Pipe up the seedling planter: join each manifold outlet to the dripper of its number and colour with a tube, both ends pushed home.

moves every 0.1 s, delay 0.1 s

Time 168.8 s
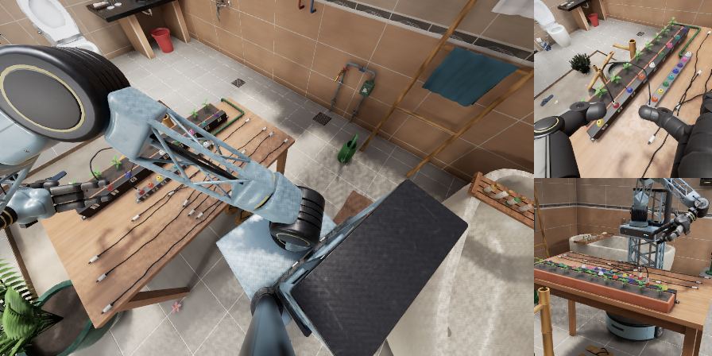C561 R330636319492564576598520493048t500463658i530625657m500534660r470625657e430540310

R532533490470515504500
R523545495470514505500e516502545
R515553499469514505500
R510556500469514504500
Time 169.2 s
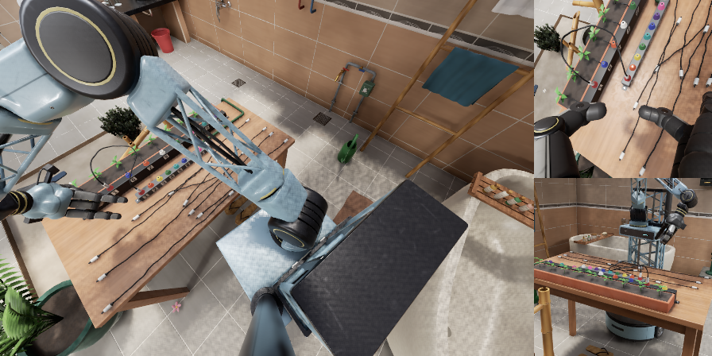C561 R344647313498589546592519466048t500463658i530625657m500534660r470625657e440535324

R507559502469515504500
R505562503470514505500
R504564505471514505500
R504563503473513505500e506550563
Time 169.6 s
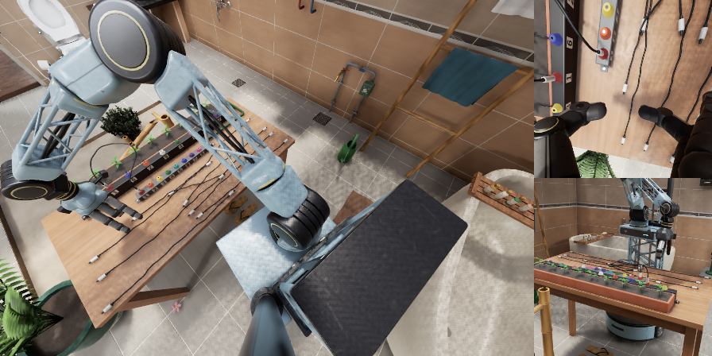C561 R348671312498600507581506442048t500463658i530625657m500534660r470625657e443544345

R503553503480509504500
R502539502488505503500
R502521500494502502500
R501509500
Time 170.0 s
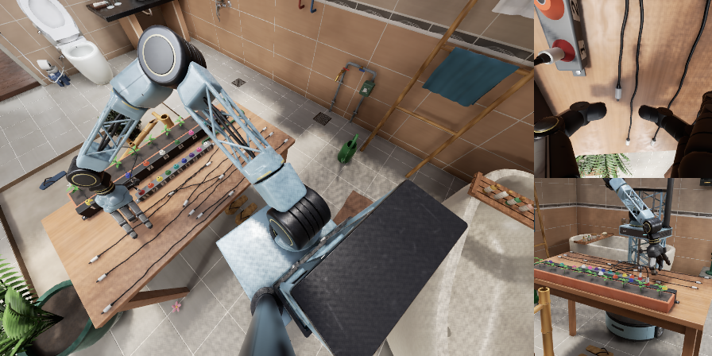C561 R349692312492598480573492432048t500463658i530625657m500534660r470625657e444561363

hold
hold
hold
hold
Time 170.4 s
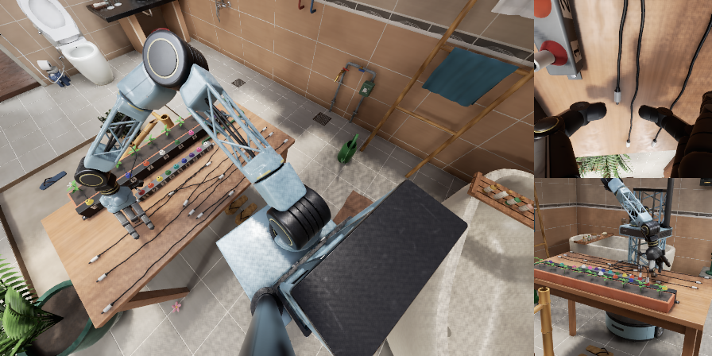C561 R349694312491597478573491432048t500463658i530625657m500534660r470625657e444563365

R499509501t500502500m500498500
R497518501500501500500t500506500m500495500
R496524501t500509500m500491500
R496523500t500510500m500490500
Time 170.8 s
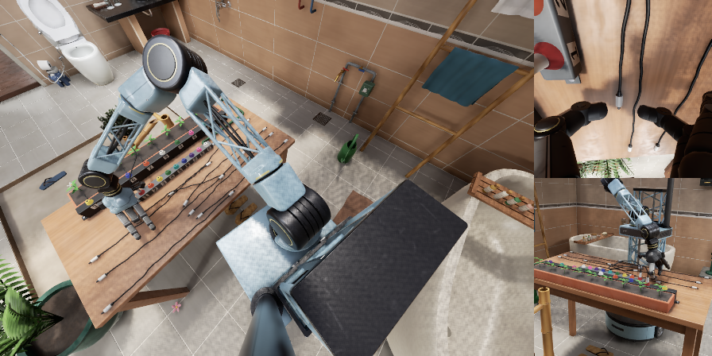C561 R348699313491597478572491431043t500465658i530625657m500532660r470625657e442565365

R498520500t500506500m500496501
R499515500m500496500
R500508501t500502500
hold
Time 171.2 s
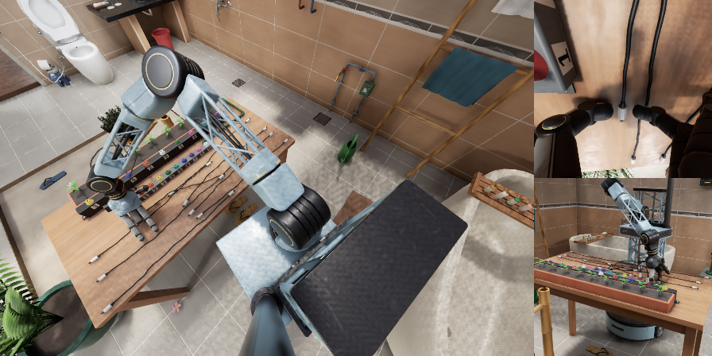C561 R347706313491597478572491431028t500473657i530625657m500524660r470625657e439570365

Rt500497501
Rt500501500i500497503m500493498r500498501
Rt500506498i500493506m500486494r500495504
Rt500514494i500493506m500476487r500493506
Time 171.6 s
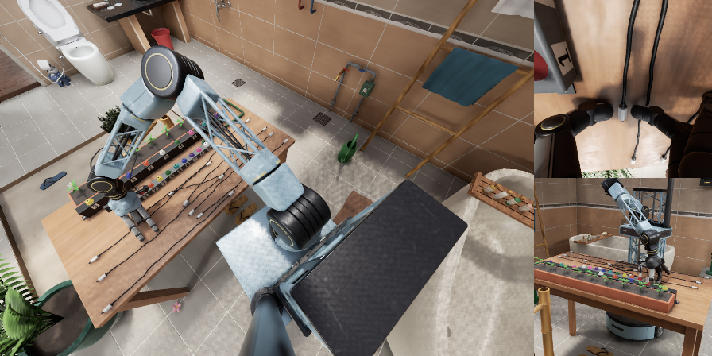C561 R347706313490597478572492431023t500474656i530624658m500520659r470623658e438570365

Rt500522489i500492506m500469479r500492506
Rt500521489i500492506m500474482r500492506
Rt500522489i500492506m500472482r500492506
R500498500t500522488i500492505m500471480r500492505
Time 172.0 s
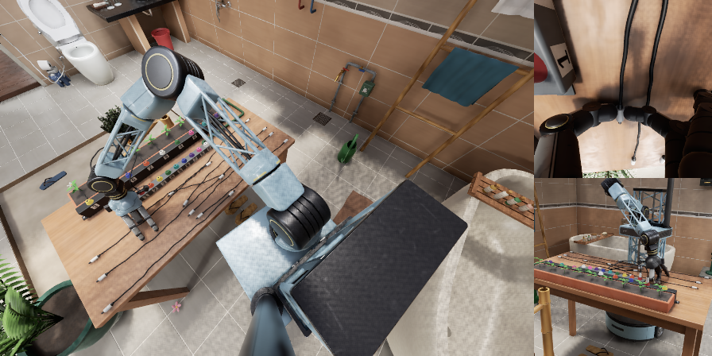C561 R347707313491597478572491431007t500480656i530616664m500511655r470614665e438570365

R500495499t500523487i500492505m500469478r500492505
R500492499t500524485i500492505m500467475r500492505
R502488499t500524484i500492505m500466473r500492505
R507486495i500492505m500465472r500492505
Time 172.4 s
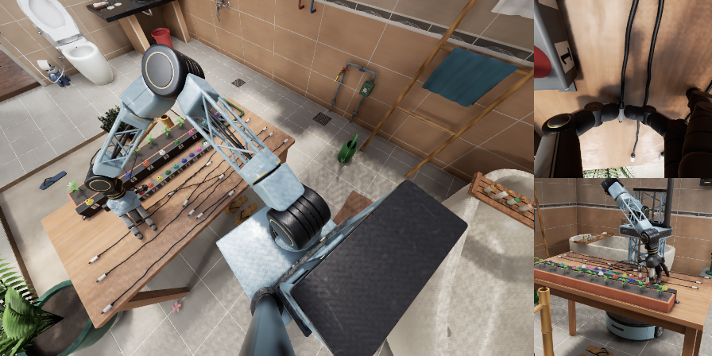C561 R347704313491597478572491431006t500482658i530607670m500511659r470605671e439569365

R513485489i500492505m500465471r500494503
R514477487
R511466490
R507459495i500499500m500465470r500497501
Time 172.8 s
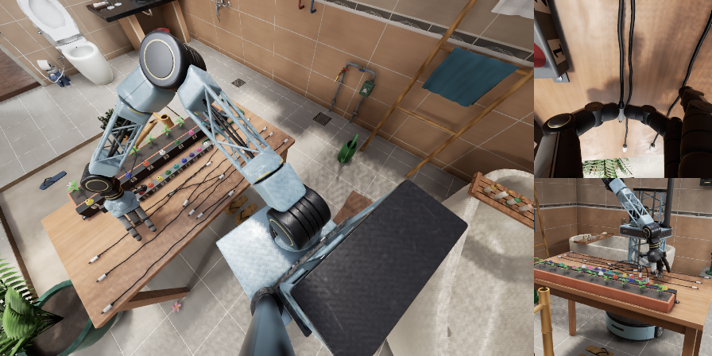C561 R352696309490597478572492431006t500482658i530599675m500511659r470598675e443562364

R503459498
R500466500
R499474501501500500500i500498501
R499476508505498501500
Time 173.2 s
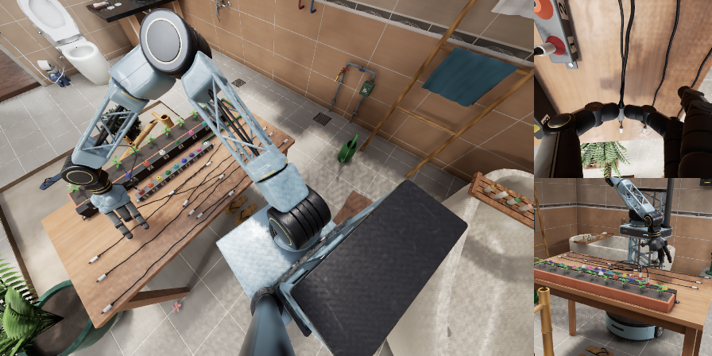C561 R353681308490597478572492431006t500482658i530598675m500511659r470595676e449553362

R498472515511496503500
R497467522520493504500
R497465526527489504500e506459455
R496465531531487503500e505463452
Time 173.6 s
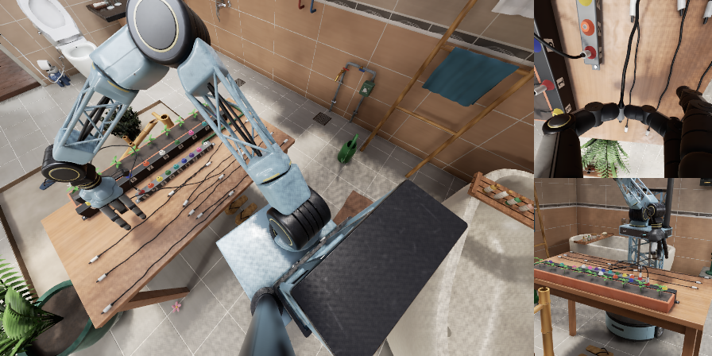C561 R352669315487599497577509437006t500482658i530596676m500511659r470595676e453542354

R495467537532488503500e503469454
R494472542532488501500e499477459
R494477546533488499500e495486466
R493484552533488497500e489495474
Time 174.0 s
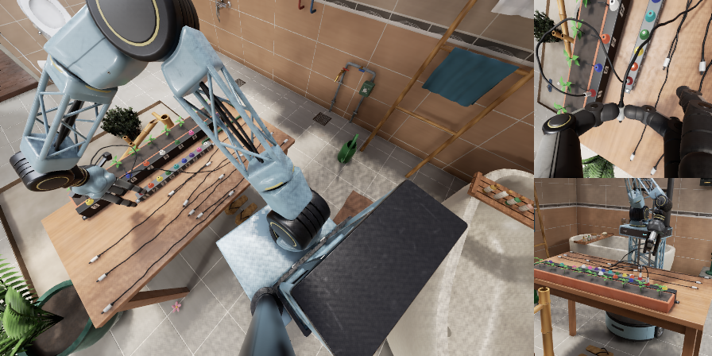C561 R350656332481591537586533462006t500482658i530596676m500511659r470595676e455529337

R492489555533489496500e484503481
R492497558533489494500e478511488
R492505559532489492500e473519494
R492517559531489490500e466527499
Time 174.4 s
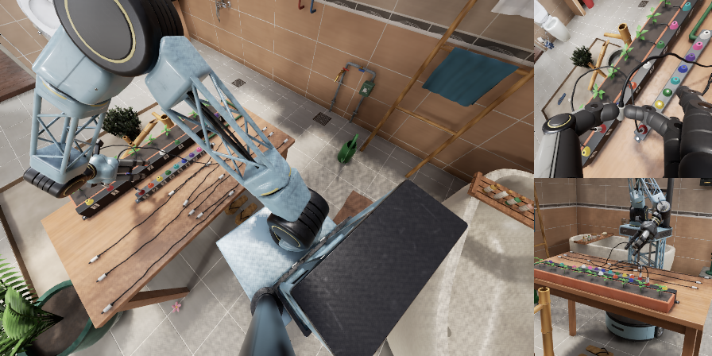C561 R346652356478568569593537494006t500482658i530596676m500511659r470595676e449529329

R492528556530488488500e461536502
R494545545528487485500e455546502
R496555531525486483500e454552501
R499551516518489486500e463545500
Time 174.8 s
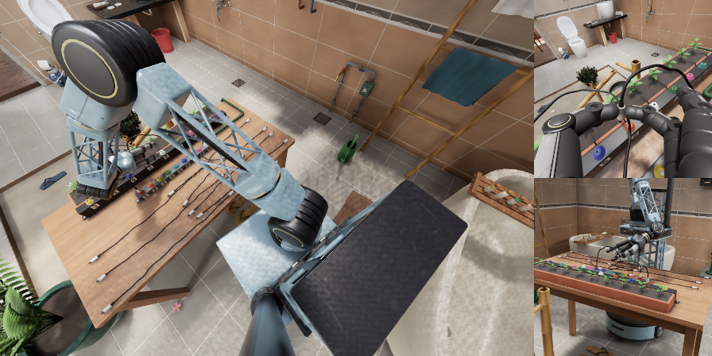C561 R344665377474542587597515521006t500482658i530596676m500511659r470595676e435543330

R500539507511493491500t500523484i500499500m500465469r500499500e474533499
R501521502505496496500e486518499
Re495507500
R501502499
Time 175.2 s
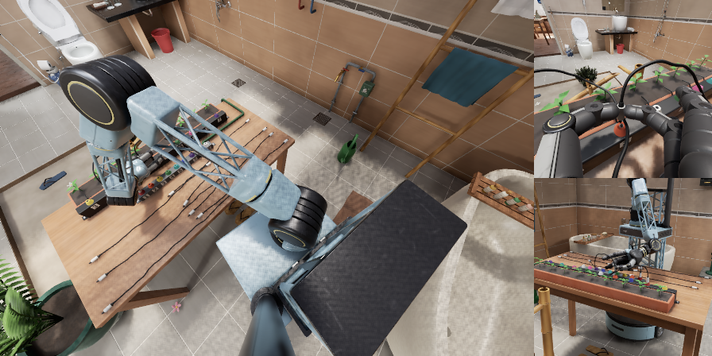C561 R343678380470533590595500532006t500482658i530595676m500511659r470594676e424557330

R501501499500500500500
hold
hold
hold
R501502502
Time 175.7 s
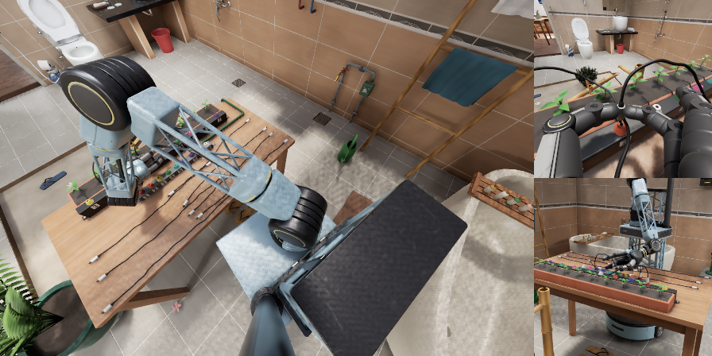C561 R343678380470532590595500532006t500482658i530595676m500511659r470594676e424557330

R501505503
R501506503
R500505501
R500504500
